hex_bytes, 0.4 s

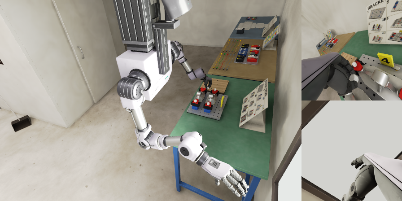R 229 747 365, 35 84 -42, 70 -53 -48, 96, tips 15 -12 123, 26 105 124, 5 106 125, -16 106 122, -40 102 103. L 423 977 1422, 0 100 0, -83 0 -56, 15, tips 15 -32 124, 22 -62 125, 5 -61 125, -12 -43 56, -28 -41 51. Base. Camera 1152, -8 60 80, 99 13 0

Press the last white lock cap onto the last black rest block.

8008008008008008000008008008008008008008008008008008008008008008004715C99097FD80649FFE8800800800800800800800800800800800800800800800800800800
